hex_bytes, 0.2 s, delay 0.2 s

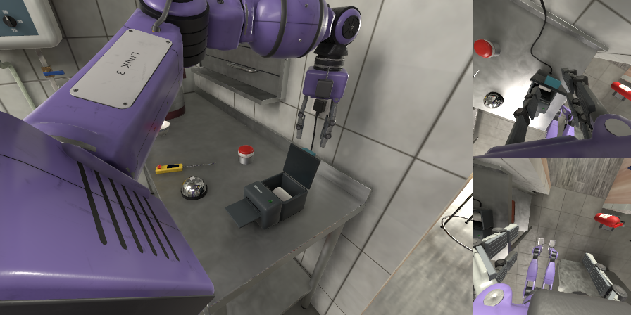R 405 166 173, 0 100 0, 53 0 -85, 128. L 208 263 515, -3 100 -3, 94 1 -34, 50. Camera 491, 0 56 83, 100 0 0

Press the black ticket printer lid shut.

80080180080080080000186A8398688117FF8BF951
